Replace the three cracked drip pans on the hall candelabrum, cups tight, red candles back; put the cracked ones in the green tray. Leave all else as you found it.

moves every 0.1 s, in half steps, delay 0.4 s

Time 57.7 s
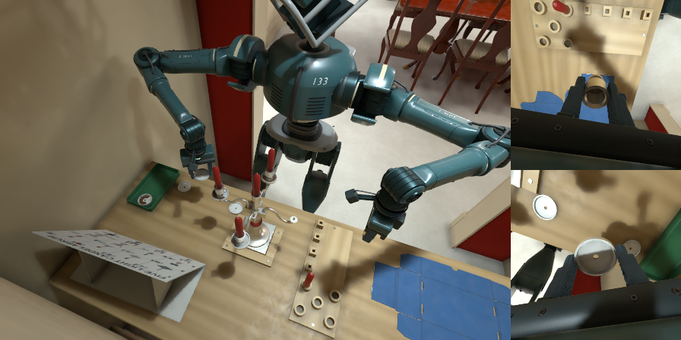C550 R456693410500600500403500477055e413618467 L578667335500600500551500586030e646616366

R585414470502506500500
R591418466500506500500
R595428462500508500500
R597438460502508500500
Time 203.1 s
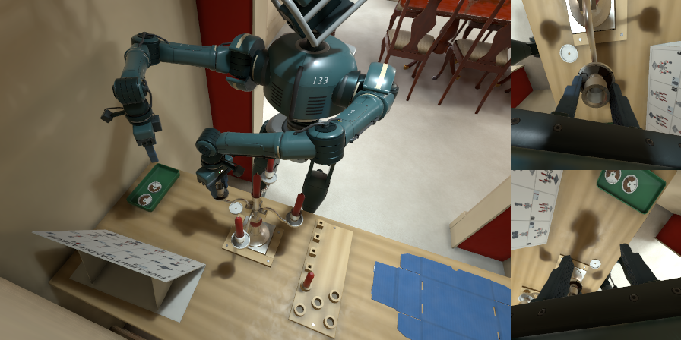C550 R425653397500600500471500596066e414609469 L474684382503600499420502439038e544614366

L500500500504612498500
L500500500504612498500
L500500500504610496500
L500500500502604496483
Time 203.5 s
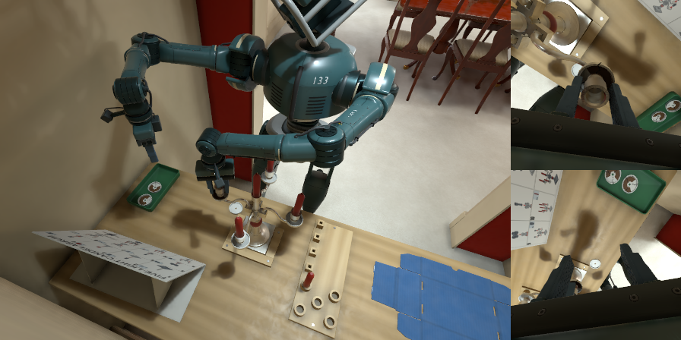C550 R425653397500600500471500596066e414609469 L474684382503600499401503516038e544616365

L500500500502568498500
L500500502502528500500
hold
L500500500500500500500
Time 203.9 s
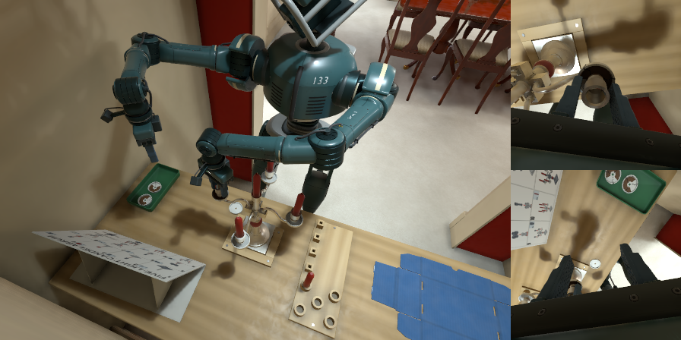C550 R425653397500600500471500596066e414609469 L474684382504600499443503582037e544617365

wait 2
L500500500498456502500
L500500500496410502500
L500500500496390502500
L500500500496390502500
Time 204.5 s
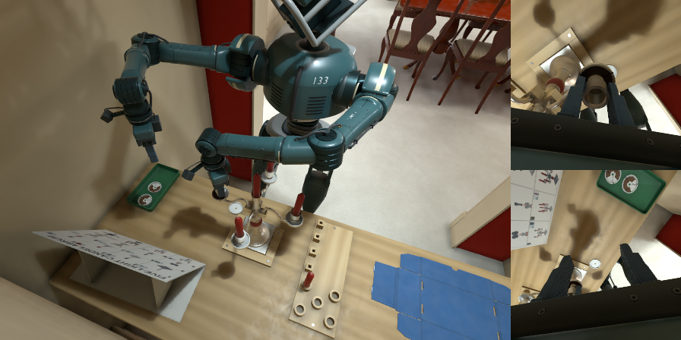C550 R425653397500600500471500596066e414609469 L474684382504600499461503592030e544618365

L500500500496388504500e502486500
L500500502496388504500
L500500502496386502500
L498500500496388502500
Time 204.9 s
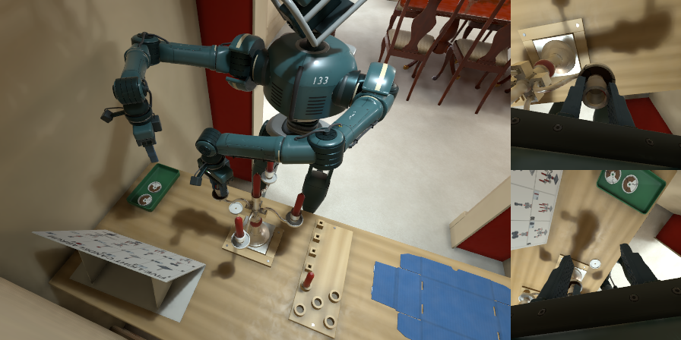C550 R425653397500600500471500596066e414609469 L474684382504600499416504553030e544617365

L498500500496388502500
L498500500496388504500
L498498502496388504500
L498498502496388504500
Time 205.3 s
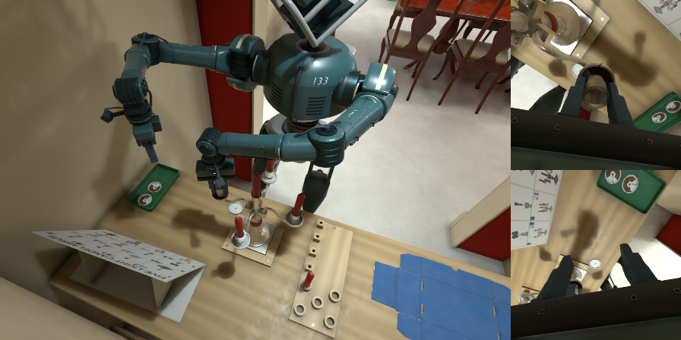C550 R425653397500600500471500596066e414609469 L474684382504600499403503475030e544614366

L498498500496388502500
L498500500496388502500
L498498500496388502500
L498498502496388502500e498482506
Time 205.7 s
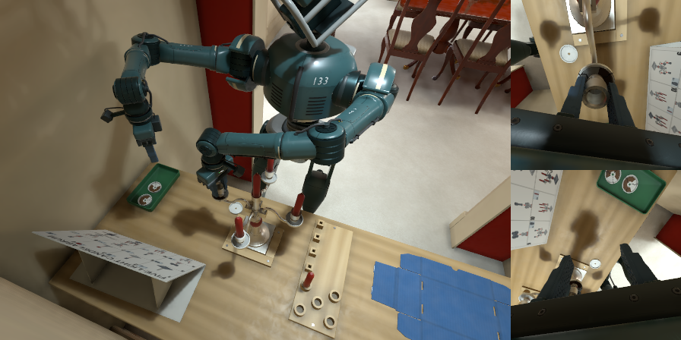C550 R425653396500600500471500596066e414609469 L474684382503600499451500413030e544613366

L498498500496388502500
L498498500496388502500
L498500500496388502500
L500500500496386502500
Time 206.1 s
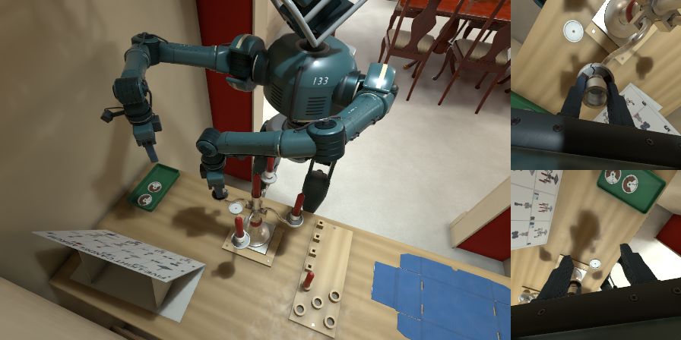C550 R425653397500600500471500596066e414609469 L474684382504600499530498405030e543610367

L500500500496388502500
L500500500496390502500
L500500500496388502500
L500500500496388502500e494478512
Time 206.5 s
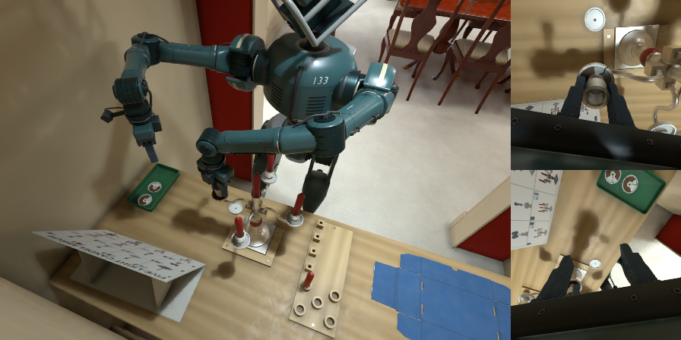C550 R425653397500600500471499596066e414609469 L474684382504600499590496456030e542608368

L500500500496386502500
L500500500496396502510
L502500500498432500508
L500500500500478500500
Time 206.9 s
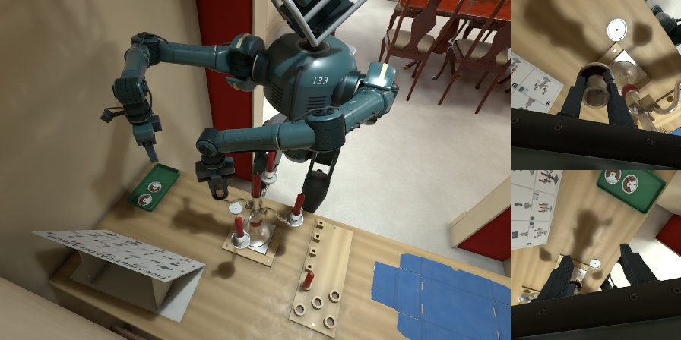C550 R425653397500600500471500596066e414609469 L474684382503600499594497535030e542604370

L500500500502540498500
L500500500502588498500
L500500500504610498500
L500500500504612498500
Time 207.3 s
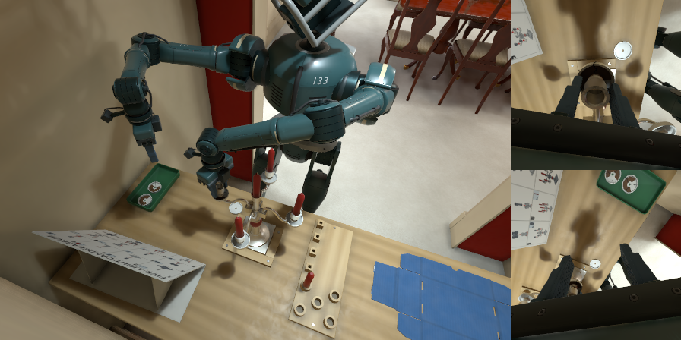C550 R425653397500600500471500596066e414609469 L474684382504600499558499582040e541602371

L500500500504612498500
L500500500504612498500
L500500500504612498500
L500500498504614498500
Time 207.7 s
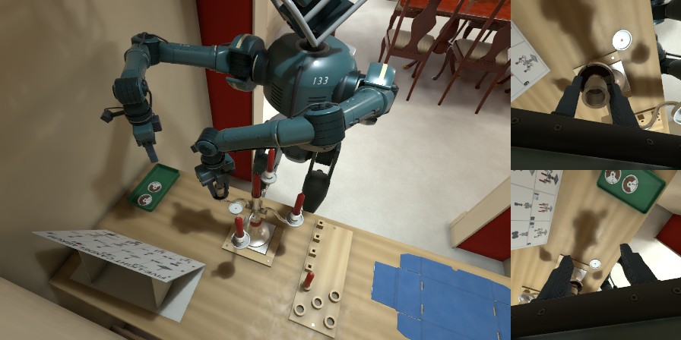C550 R425653397500600500471500596066e414609469 L474684382504600499594497534038e542605369

L500500500504612498500
L500500500504612498500
L500500500504612498500
L500500500504612498500
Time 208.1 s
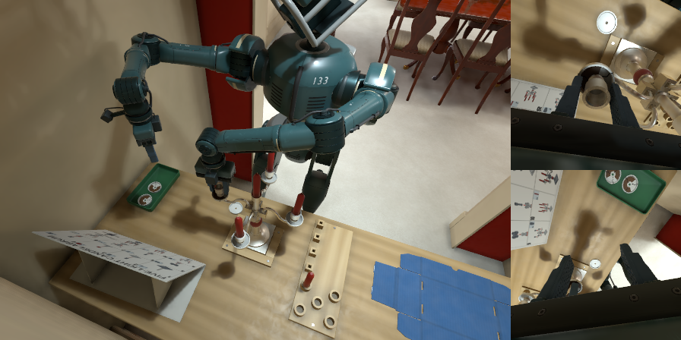C550 R425653397500600500471500596066e414609469 L474684382504600498589496455038e542608368

L500500500504612498500
L500500500504612498500
L500500500504612498500
L500500500504612498500
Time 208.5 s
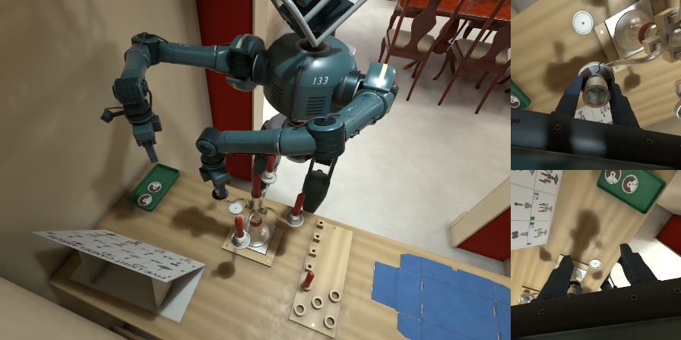C550 R425653397500600500471500596066e414609469 L474684382504600498529498404038e543611367

L500500500504612498500
L500500500504612498500
L500500500504612498500
L500502500504614496500
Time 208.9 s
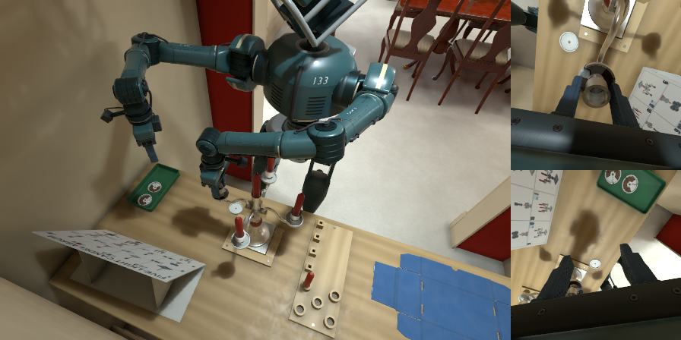C550 R425653397500600500471500596066e414609469 L474683382503600499451500413038e544613366

L500502500504614496500
L498500500504614498500
L500498500504612498500
L500500502504612498500
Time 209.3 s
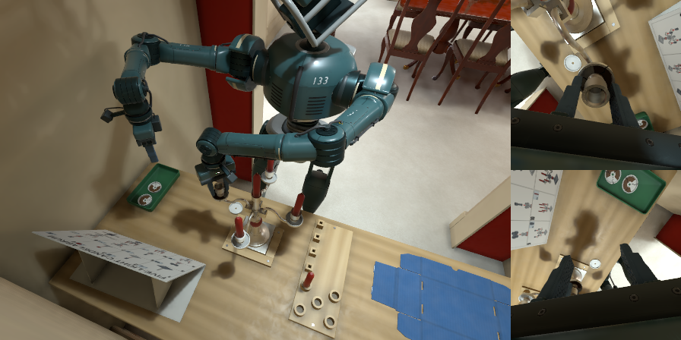C550 R425653397500600500471500596066e414609469 L474684382503600499403503475038e544615365

L500500500504610498500
L500500500504604498483
L500500500502568498500
hold
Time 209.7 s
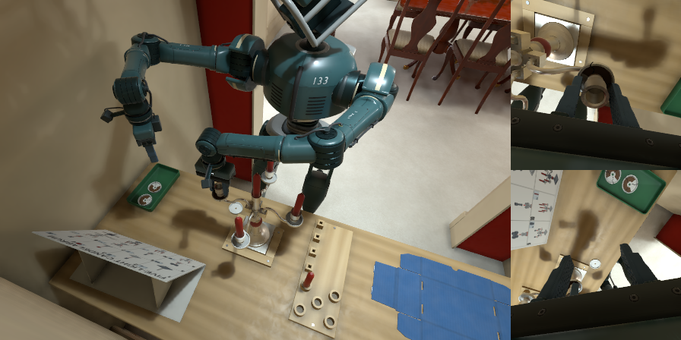C550 R425653397500600500471500596066e414609469 L474683382504600499416504554038e544617365

L500500500500504500500
hold
hold
hold
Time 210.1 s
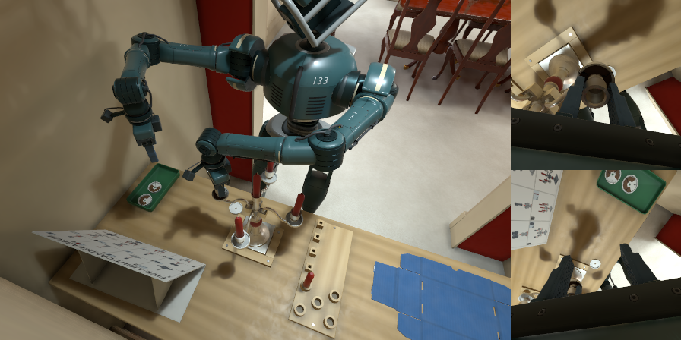C550 R425653397500600500471500596066e414609469 L474684382504600499462503592030e544618365

hold
L500500500498456500500
L500500500496410502500
L500500500496388502500e498490502
L500500500496388502500
L500500500496388502500
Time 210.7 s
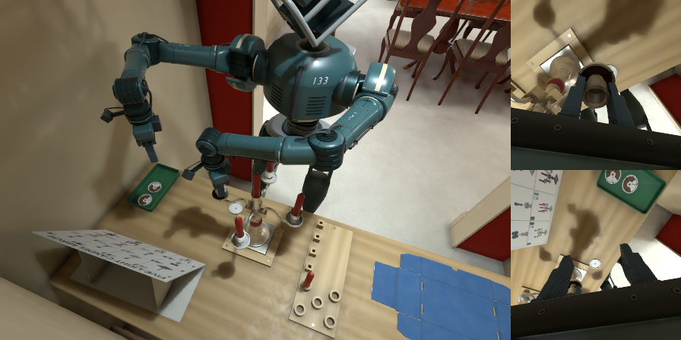C550 R425653397500600500471500596066e414609469 L474684382504600499452503588030e544618365

L500500502496386502500
L500500502496388502500
L500500500496388504500
L498500500496388504500
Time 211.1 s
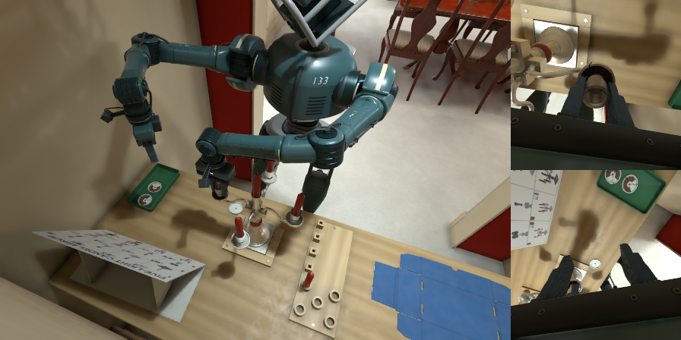C550 R425653397500600500471500596066e414609469 L474684382504600499404504526030e544616365

L498500500496386502500e498486504
L498500500496388502500
L500500500496388504500
L500500500496388504500
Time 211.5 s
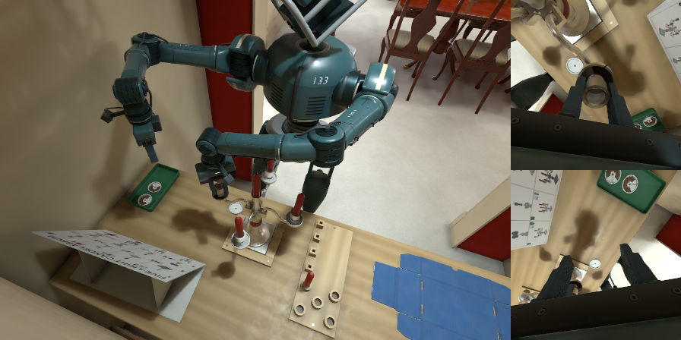C550 R425653397500600500471500596066e414609469 L474684382504600499415502448030e544615366

L500500500496386502500
L498500500496388502500
L500500500496388502500
L500500500496388502500
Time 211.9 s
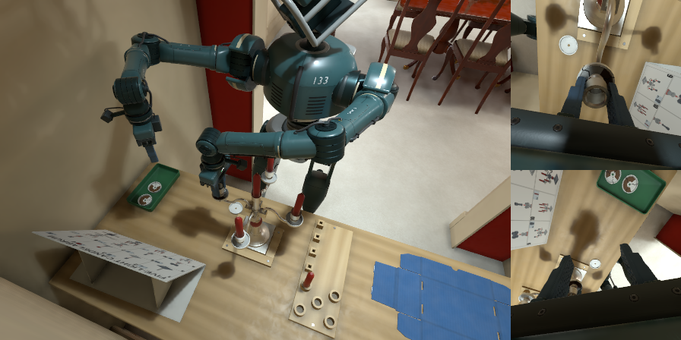C550 R425653397500600500471500596066e414609469 L474683382503600499480499402030e543612366

L500500500496386502500e498482506
L500500500496388502500
L500500500496388502500
L500500500496388502500
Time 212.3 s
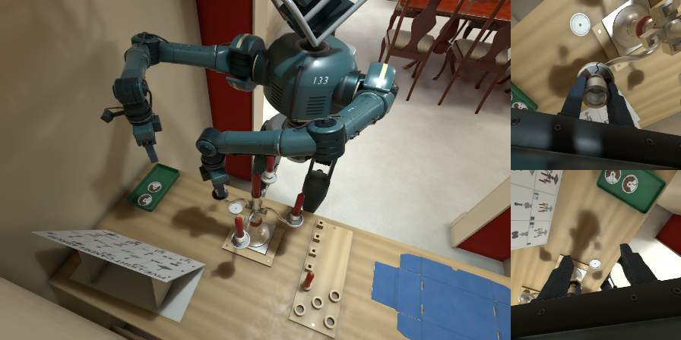C550 R425653397500600500471500596066e414609469 L474684382504600499557497418030e543610367

L500500500496388502500
L500500500496388502500
L500500500496388502500
L500500500496388502500
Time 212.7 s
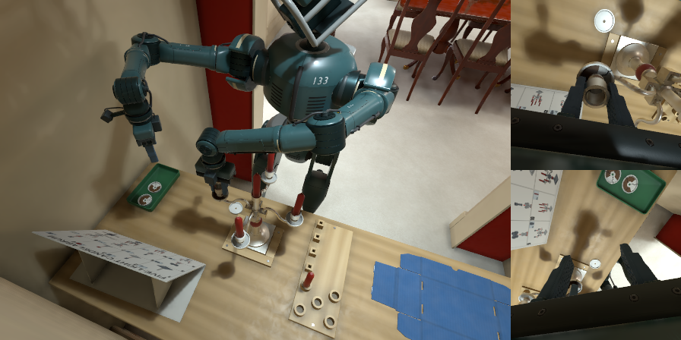C550 R425653397500600500471500596066e414609469 L474683382503600499599496485030e542607368

L500500500496396502510
L500500500498430500508
L500500500500478500500
L500500500502540498500
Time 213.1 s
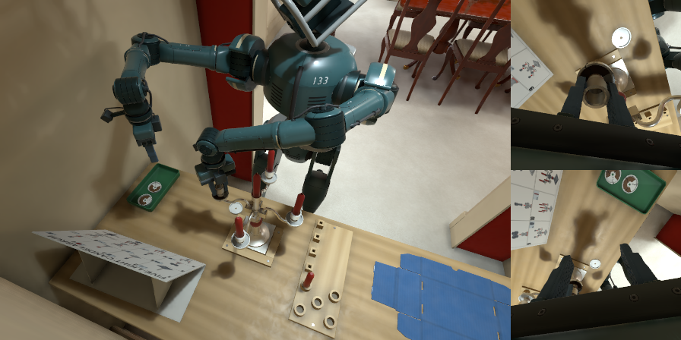C550 R425653397500600500471500596066e414609469 L474683382503600499579498561030e542604370

L500500500502588498500
L500500500504610498500
L500500502504612498500
L500500500504612498500
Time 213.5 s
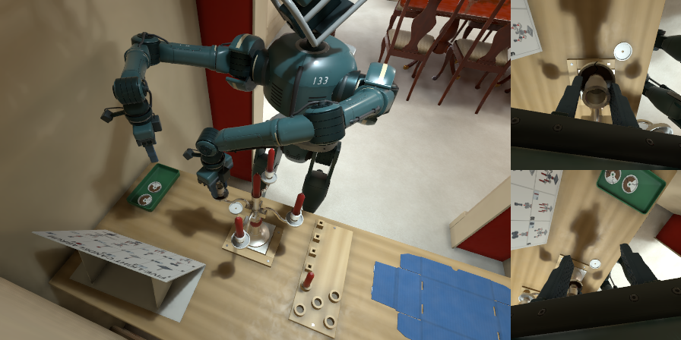C550 R425653397500600500471500596066e414609469 L474683382504600499566498575038e541603370

L500500500504612498500
L502500498504612498500
L500500500504612498500
L500500500504612498500
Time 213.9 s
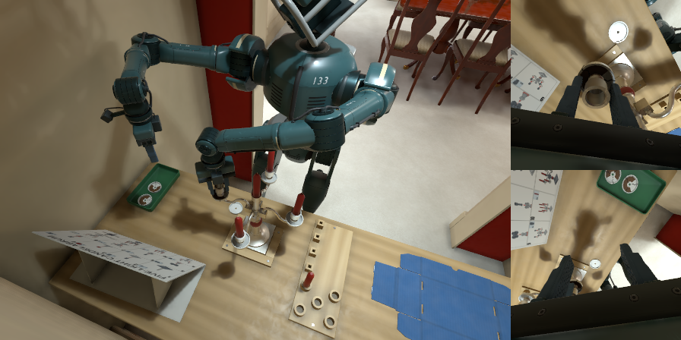C550 R425653397500600500471500596066e414609469 L474683382504600499600496505038e542606369

L500500500504612498500
L500500500504612498500
L500500500504612498500
L500500498504612498500
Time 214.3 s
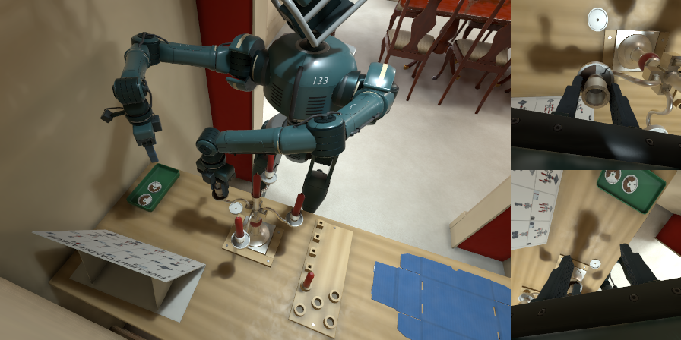C550 R425653397500600500471500596066e414609469 L474683382504600499572496431038e543610367

L500502500504612498500
L500500500504612498500
L500500500504614498500
L500500500504612498500
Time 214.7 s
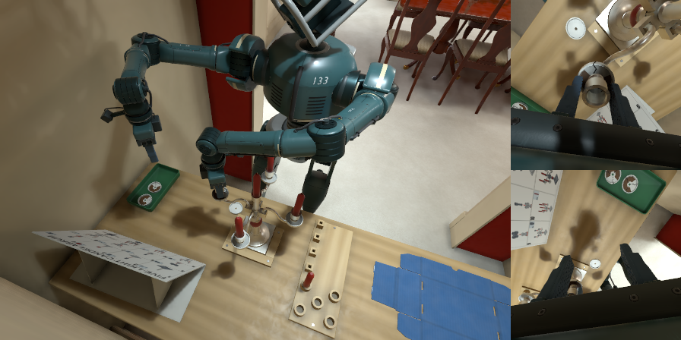C550 R425653397500600500471500596066e414609469 L474683382503600499500499400038e543612366

L498500502504612498500
L500500502504610498500
L500500500504612498500
L500500498504612498500
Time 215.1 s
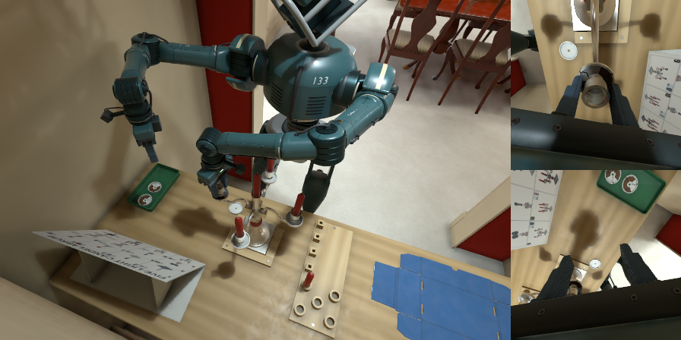C550 R425653397500600500471500596066e414609469 L474683382503600499427501432038e544614366

L500500500504612498500
L500500500504614498500
L500500500502614498500
L500500500502610498500
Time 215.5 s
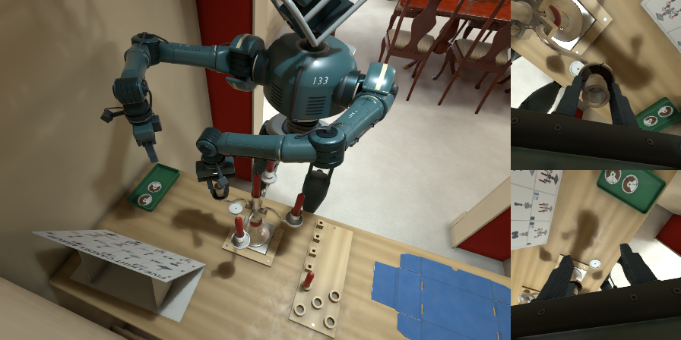C550 R425653397500600500471500596066e414609469 L474683382503600499400503505038e544616365

L500500500504604496483
L500500500502568498500
L500500500500528500500
hold
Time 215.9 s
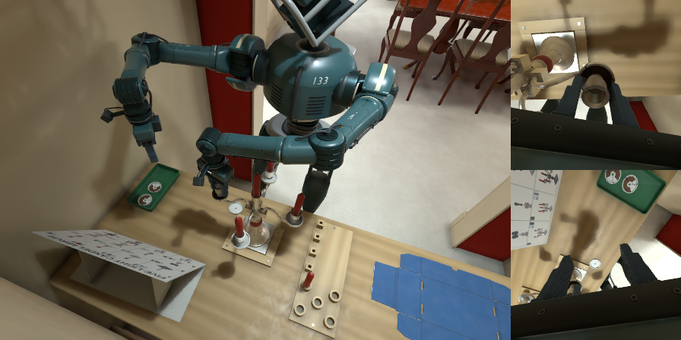C550 R425653397500600500471500596066e414609469 L474683382503600499435503576038e544617365

hold
hold
hold
L500500500498454500500
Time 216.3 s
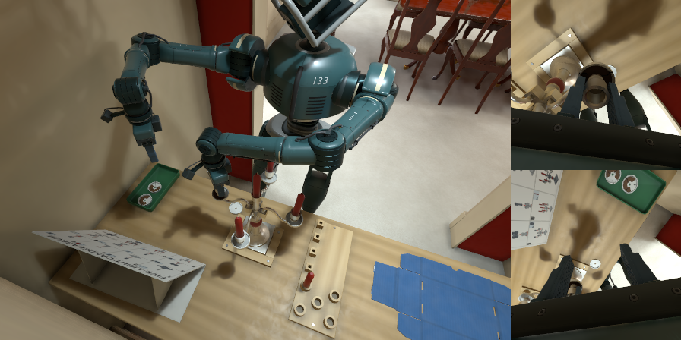C550 R425653397500600500471500596066e414609469 L474683382503600499462503592030e544618365

L500500500498410502500e496492502
L500500500496390502500
L500500500496388502500
L500500502496388502500
L500500502496388502500
L500500502496388504500
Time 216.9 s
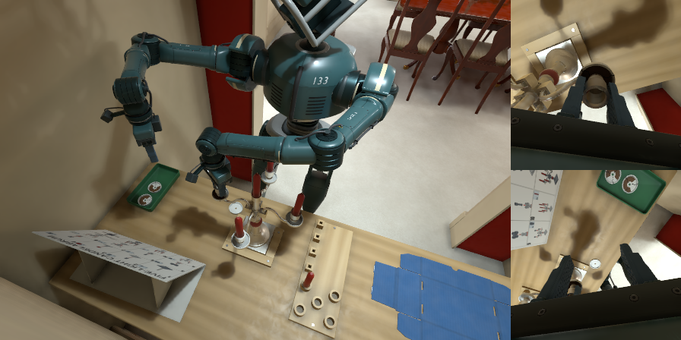C550 R425652397500600500471500596066e414609469 L474683382503600499428503569030e544617365

L500500500496386504500
L498500500496388504500e496484504
L498500500496388502500
L498500500496388502500
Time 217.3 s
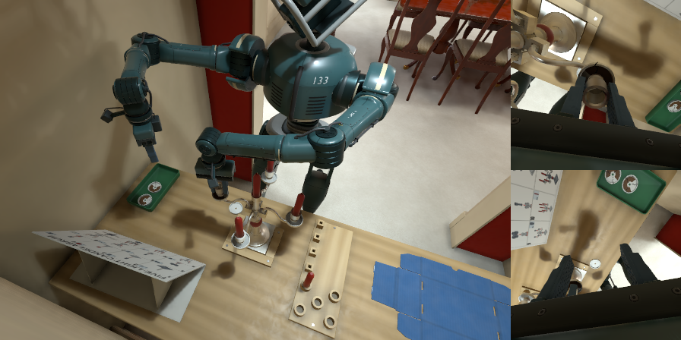C550 R425653397500600500471500596066e414609469 L474683382504600498400504495030e544615365

L498500500496388504500
L500500500496388504500
L500498500496388504500
L500500500496388502500
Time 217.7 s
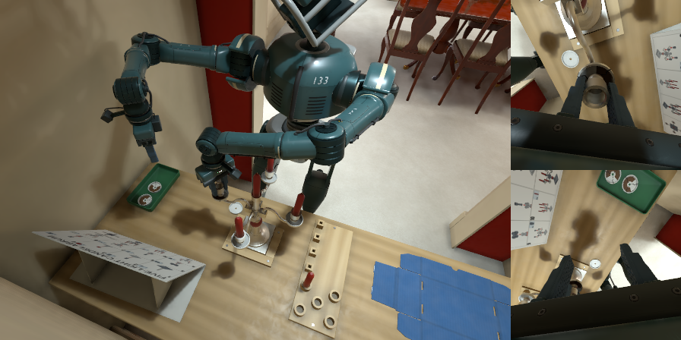C550 R425653397500600500471500596066e414609469 L474683382504600498427502431030e543613366

L498500500496388502500
L500500500496386502500
L500500500496386502500
L500500500496388502500
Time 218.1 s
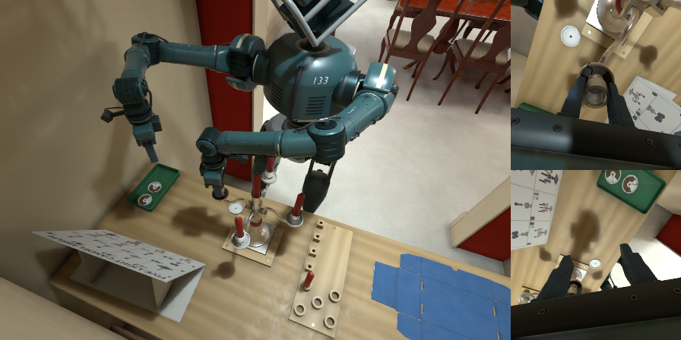C550 R425653397500600500471500596066e414609469 L474683382503600498509498400030e543611367

L500500500496388502500
L500498500496390502500
L500498500496390502500e494478510
L500496500496388502500
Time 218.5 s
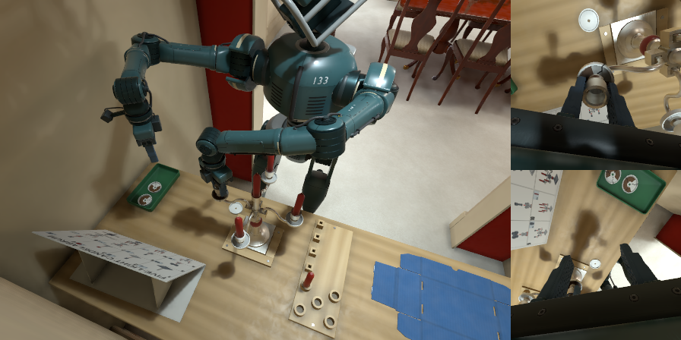C550 R425653397500600500471500596066e414609469 L474683382504600499579496439030e543609367

L500494500496386502500
L500494500496388502500
L500494500496396502500
L500496500498434502500
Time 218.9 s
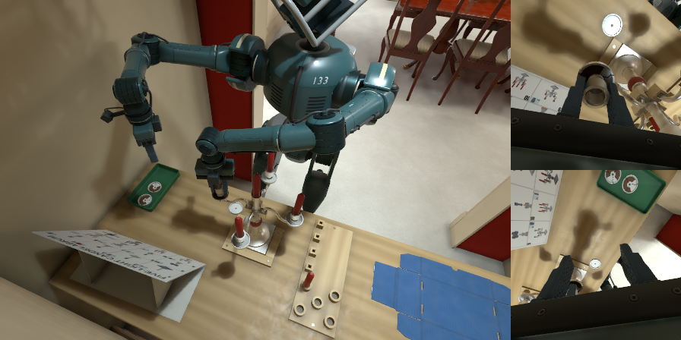C550 R425653397500600500471500596066e414609469 L474683382504600499599497515030e542605369

L500498500500474500500
hold
hold
L500484502
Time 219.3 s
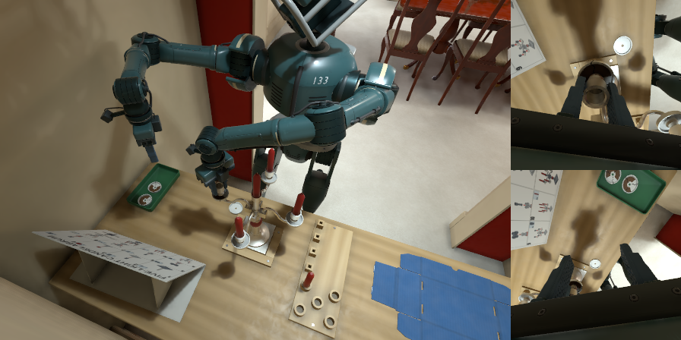C550 R425653397500600500471500596066e414609469 L474682382504600499561499579030e541601371

R502502500500500500504 L504464504500504500500
R518508496 L526444505500510500500
R538516491 L554434511500516500500
R566530482 L582428514502524502500
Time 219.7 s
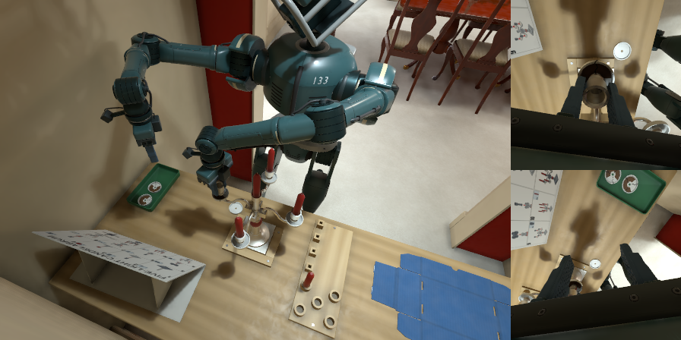C550 R425653397500600500471500596066e414609469 L474682382504600499557498582030e542601371

R585542478500500498500 L600432516502532500500
R599552474498500496500 L612440511502538500500
R603554472498500496500 L618452507502542500500
R603554472e512504434 L622460499502544500500
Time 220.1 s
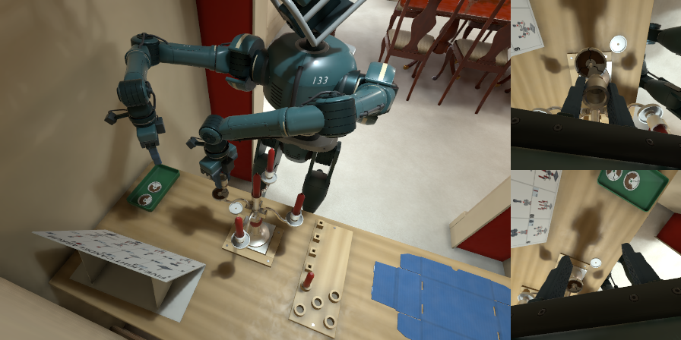C550 R430655395500600500471500596070e414609466 L481670384503600498564499577030e551590367

R601554470498500496500e518504428 L624468489502544500500
R595556470 L623476477502542500500
R587556472 L621480467502540500500
R567544476 L615486455502534498500
